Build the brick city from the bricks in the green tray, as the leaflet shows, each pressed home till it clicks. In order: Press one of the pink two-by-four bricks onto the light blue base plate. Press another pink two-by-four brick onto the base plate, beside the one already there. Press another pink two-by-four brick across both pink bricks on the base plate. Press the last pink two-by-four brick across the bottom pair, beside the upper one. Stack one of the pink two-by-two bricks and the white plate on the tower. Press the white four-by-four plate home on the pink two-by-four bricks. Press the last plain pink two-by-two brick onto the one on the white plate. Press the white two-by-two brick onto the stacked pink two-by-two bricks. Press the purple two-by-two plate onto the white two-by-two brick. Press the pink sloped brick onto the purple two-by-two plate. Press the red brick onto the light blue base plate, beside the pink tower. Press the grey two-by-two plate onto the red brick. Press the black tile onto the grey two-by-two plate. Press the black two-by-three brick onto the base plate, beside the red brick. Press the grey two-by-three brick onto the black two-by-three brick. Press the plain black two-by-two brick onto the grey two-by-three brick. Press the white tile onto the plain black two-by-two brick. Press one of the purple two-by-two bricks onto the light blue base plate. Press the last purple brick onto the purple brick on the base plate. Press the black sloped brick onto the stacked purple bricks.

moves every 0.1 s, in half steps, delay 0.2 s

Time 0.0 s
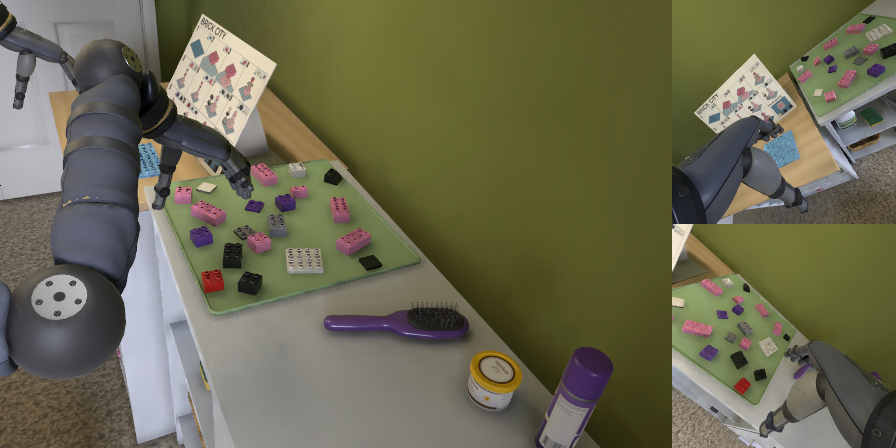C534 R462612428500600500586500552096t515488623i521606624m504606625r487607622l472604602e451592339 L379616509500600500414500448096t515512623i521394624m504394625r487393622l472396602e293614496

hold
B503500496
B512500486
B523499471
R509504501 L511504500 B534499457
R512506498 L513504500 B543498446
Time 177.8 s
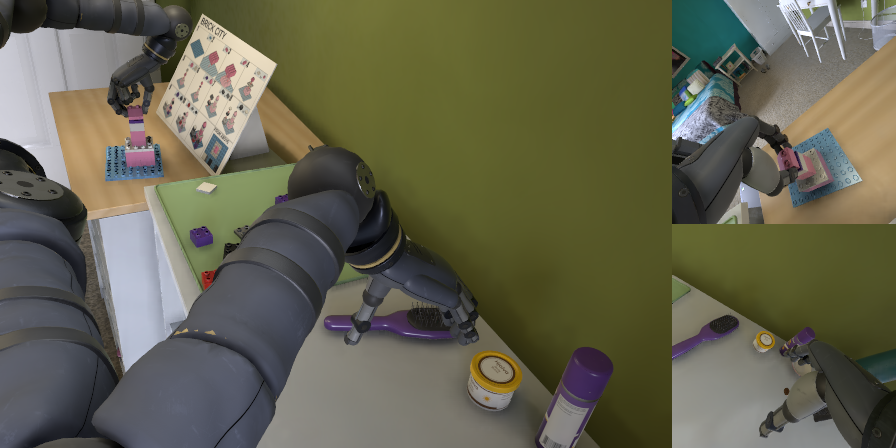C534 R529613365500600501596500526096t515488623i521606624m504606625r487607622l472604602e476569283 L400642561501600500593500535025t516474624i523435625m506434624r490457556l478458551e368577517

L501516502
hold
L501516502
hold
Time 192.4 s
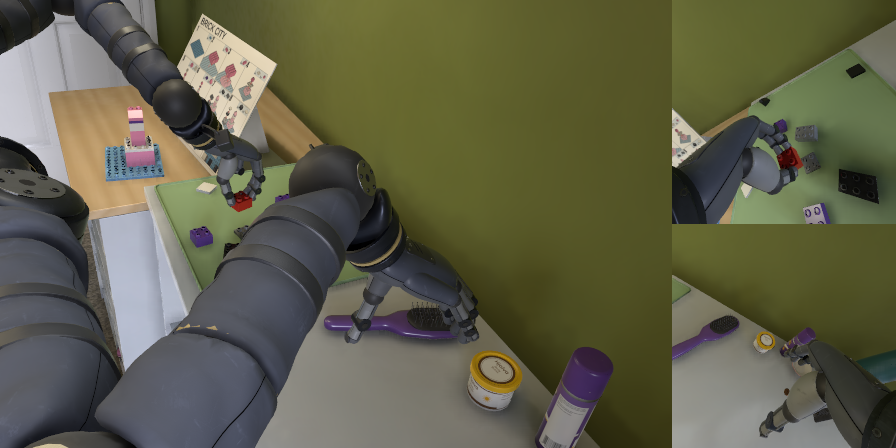C534 R529613365500600500596500526096t515488623i521606624m504606625r487607622l472604602e476569283 L471641481500600500429500430025t517473624i523433626m505433625r490458556l478458551e390564510

L475490605502470499500e456498514
L467490602502470499500e452502515
L460488600500472500500t503460482e450502514
L450488595500472500500e447498511
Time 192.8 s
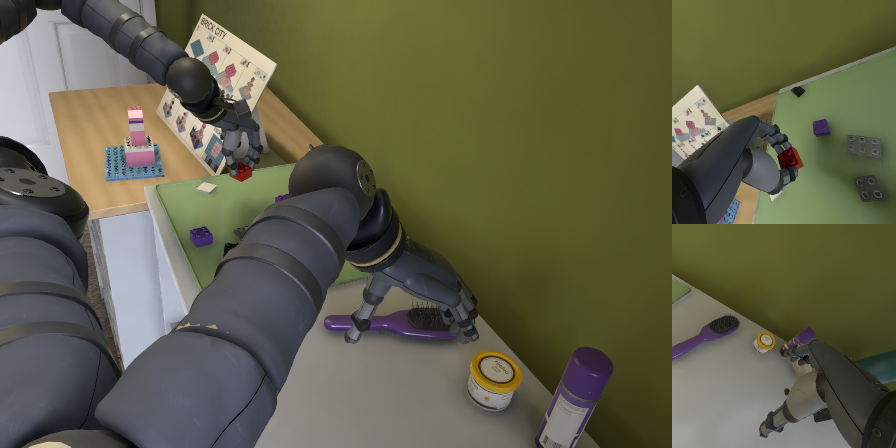C534 R529613365500600500596500526096t515488623i521606624m504606625r487607622l472604602e476569283 L466639504500600500446500416025t517473624i524433626m507433625r490457556l478458551e380564513

L439490590502470499500e444498510
L430490583503470501500e441500509
L425488579501472502500e436498506
L419488570500472500500e433500503
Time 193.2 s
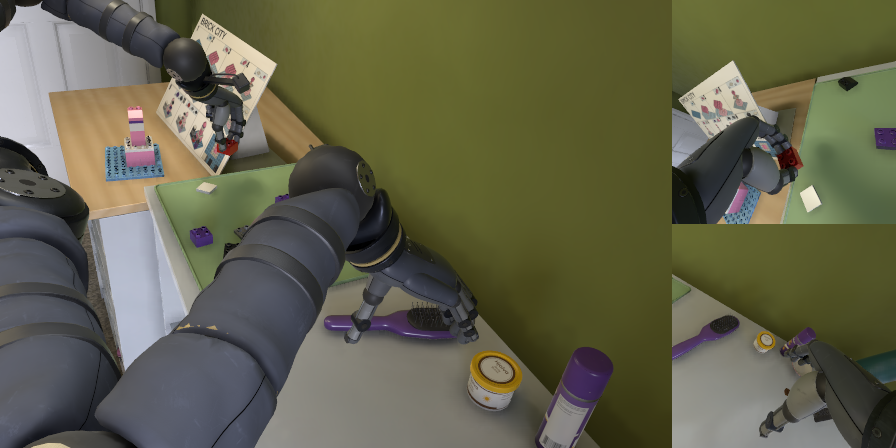C534 R529613365500600500596500526096t515488623i521606624m504606625r487607622l472604602e476569283 L457637522501600500463500407025t516473624i524433625m507433625r490457556l478458551e371564515

L413488564500470500500e432502501
L407490555500470500500e429504498
L405490550501472502500e426506495
L401490545501472502500e424510492
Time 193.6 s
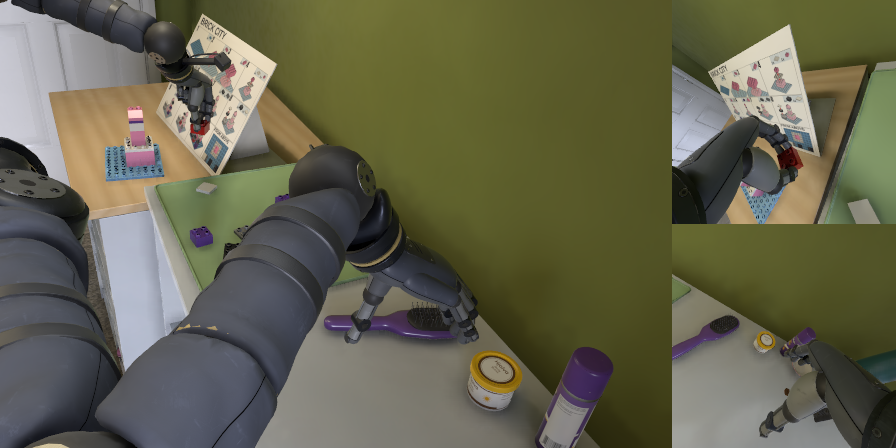C534 R529613365500600500596500526096t515488623i521606624m504606625r487607622l472604602e476569283 L439634538500600500484500401025t516473624i524433625m507433625r490457556l478458551e357564516

L399488539500470500500e423512488
L397490533500470500500e426512484
L396492530501472502500e429514481
L394496526501472502500
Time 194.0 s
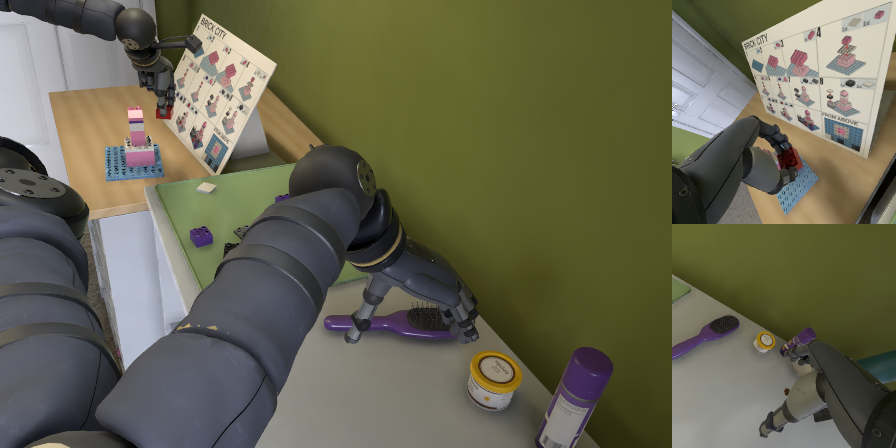C534 R529613365500600500596500526096t515488623i521606624m504606625r487607622l472604602e476569283 L418632548500600500506500400025t516473624i524433625m507433625r490457556l478458551e340566514

L397504521500472500500t502460481
L406526515500474500500
L421552512499478503500
L453580506499486503500
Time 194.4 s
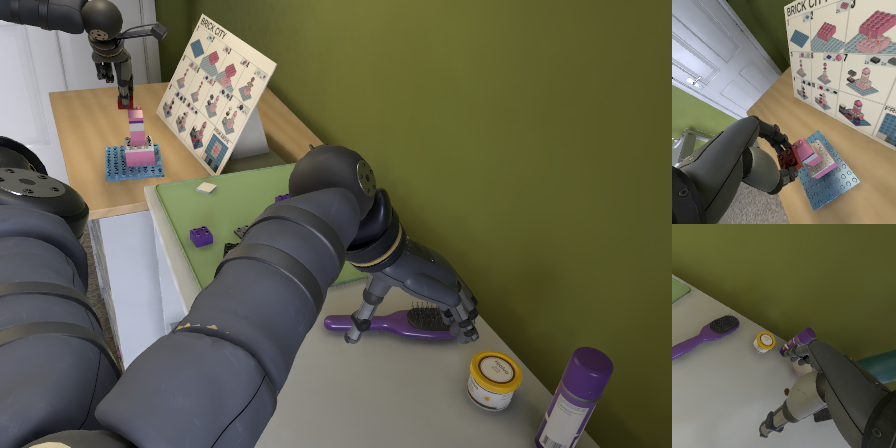C534 R529613365500600500596500526096t515488623i521606624m504606625r487607622l472604602e476569283 L395631554500600500526500404025t516473624i524433625m507433625r490457556l478458551e324571510

L486598503e505530507
L500602500t506461482
L502594499
L500574500
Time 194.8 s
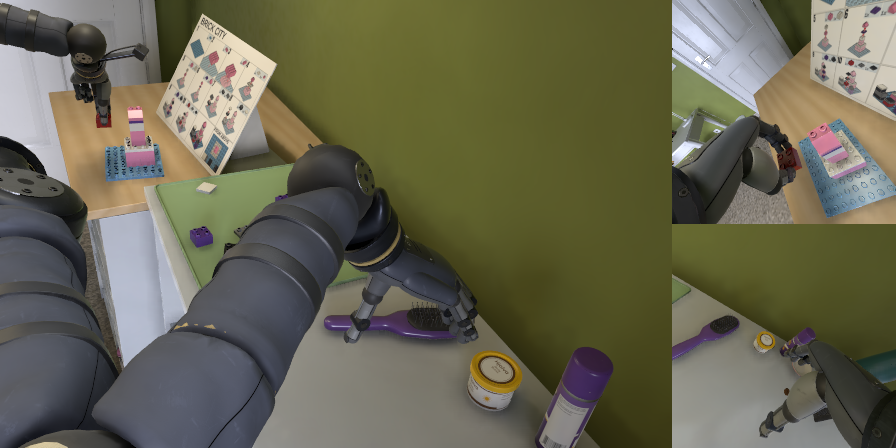C534 R529612365500600500596500526096t515488623i521606624m504606625r487607622l472604602e476569283 L384647555500600500537500407025t513473624i524433625m507432625r490457556l478458551e319577508

L499554498
L500528500
hold
L500500500
